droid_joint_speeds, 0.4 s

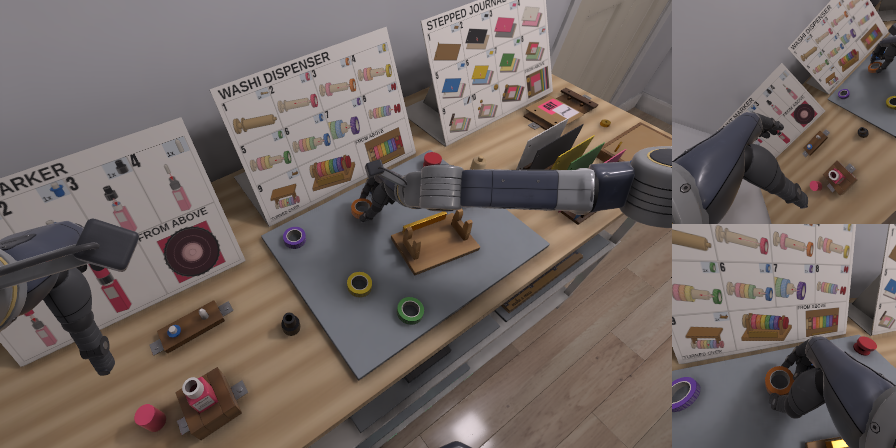R joints 12 72 -93 68 34 -52 106, 650 39 887, 18 47 -87, 93 -36 0, 25, tips 15 18 124, 15 73 125, 6 44 70, -10 40 62, -21 40 55. L joints 90 89 -46 101 91 -97 10, 393 423 1169, 0 0 -100, -100 0 0, 96, tips 15 12 123, 21 -106 124, 4 -106 125, -13 -107 122, -28 -104 102. Torso joints 573. Base. Camera 148 257 1507, 60 -18 -78, -33 -94 -3

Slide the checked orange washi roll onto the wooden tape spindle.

[0.49, 0.26, 0.10, 0.51, 0.32, -0.20, -0.25, 0.89, -0.001, 0.005, -0.001, -0.002, 0.001, 0.000, 0.000, 0.000, -0.007, 0.000, 0.002, -0.008, -0.002, 0.000, -0.007, 0.00, 0.00, 0.00, 0.00, 0.00, 0.00, 0.00, 0.00, 0.000, 0.000, 0.000, 0.000, 0.000, 0.000, 0.000, 0.000, 0.000, 0.000, 0.000, 0.000, 0.000, 0.000, 0.000, 0.001, 0.000, 0.000, 0.000]
